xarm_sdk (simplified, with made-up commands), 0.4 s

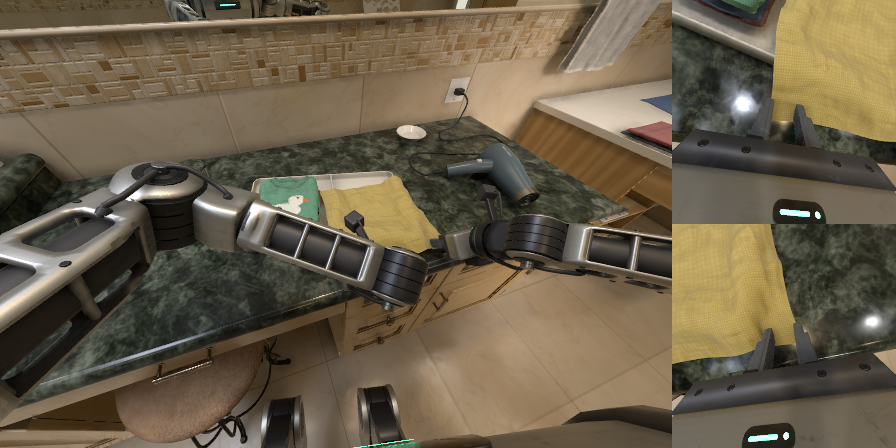R 418 -285 17, 61 11 -78, 17 -98 0, 27. L 382 -78 17, 61 11 -78, 17 -98 0, 28. Base. Head -6 48. Camera 118 -8 438, 67 -7 -74, -10 -99 0
right.set_servo_cartesian([418.4, -284.8, 16.8, 179.9, -38.4, 10.0])
right.set_gripper_position(211)
left.set_servo_cartesian([382.1, -77.6, 16.7, 180.0, -38.3, 10.0])
left.set_gripper_position(220)
base.move(0.0, 0.0, 0.0)
head.move(-5.9, 47.9)

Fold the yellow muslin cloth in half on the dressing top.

right.set_servo_cartesian([417.6, -282.0, 14.8, 180.2, -38.2, 9.9])
right.set_gripper_position(119)
left.set_servo_cartesian([382.7, -80.5, 15.8, 180.2, -38.0, 9.9])
left.set_gripper_position(122)
base.move(0.0, 0.1, 0.0)
